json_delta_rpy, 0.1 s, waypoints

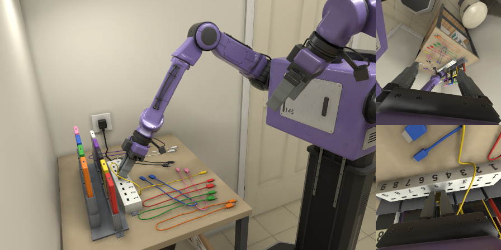R 637 -319 840, 57 -5 -82, 8 100 0, 15. L 347 99 1160, 17 -48 -86, 94 34 0, 94. Base. Camera 835 520 1343, -45 -81 -37, -87 50 -3

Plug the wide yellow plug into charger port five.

{"right": {"position": {"x": 1.0, "y": -0.9, "z": -15.1}, "rotation": {"roll": 0.2, "pitch": 0.5, "yaw": -0.2}, "grip": 0.00}, "left": {"position": {"x": 2.2, "y": -0.5, "z": 0.1}, "rotation": {"roll": 0.1, "pitch": 0.2, "yaw": 0.1}}}
